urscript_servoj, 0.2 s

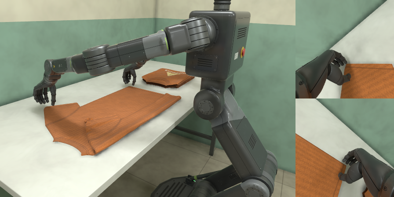R joints 85 31 -112 91 -137 54 -96, 556 -126 40, 0 0 -100, 100 0 0, 39, tips 15 20 124, 21 74 125, 4 74 125, -12 75 122, -27 77 109. L joints 71 37 -82 45 74 -39 12, 675 365 40, 0 0 -100, -100 0 0, 39, tips 15 -20 124, 21 -74 125, 4 -74 125, -12 -75 122, -28 -77 109. Torso joints 322. Base. Camera -286 961 481, 50 -78 -37, -83 -55 3
servoj([1.4863, 0.5374, -1.9491, 1.5838, -2.3968, 0.9435, -1.6776]) # right
rq_move(150) # right
set_thumb([0.015, 0.020, 0.124]) # right
set_index([0.021, 0.074, 0.125]) # right
set_middle([0.004, 0.074, 0.125]) # right
set_ring([-0.012, 0.075, 0.122]) # right
set_little([-0.027, 0.077, 0.109]) # right
servoj([1.2478, 0.6424, -1.4360, 0.7892, 1.2936, -0.6842, 0.2172]) # left
rq_move(151) # left
set_thumb([0.015, -0.020, 0.124]) # left
set_index([0.021, -0.074, 0.125]) # left
set_middle([0.004, -0.074, 0.125]) # left
set_ring([-0.012, -0.075, 0.122]) # left
set_little([-0.028, -0.077, 0.109]) # left
set_torso([0.322])
set_base([0.000, 0.000, 0.0000])

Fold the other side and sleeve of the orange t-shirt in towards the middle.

servoj([1.4760, 0.5336, -1.9508, 1.5761, -2.4068, 0.9380, -1.6720]) # right
rq_move(149) # right
set_thumb([0.015, 0.019, 0.124]) # right
servoj([1.2397, 0.6359, -1.4331, 0.7758, 1.2969, -0.6758, 0.2081]) # left
rq_move(150) # left
set_thumb([0.015, -0.019, 0.124]) # left
set_middle([0.004, -0.075, 0.125]) # left
set_ring([-0.013, -0.075, 0.122]) # left
set_little([-0.028, -0.076, 0.109]) # left
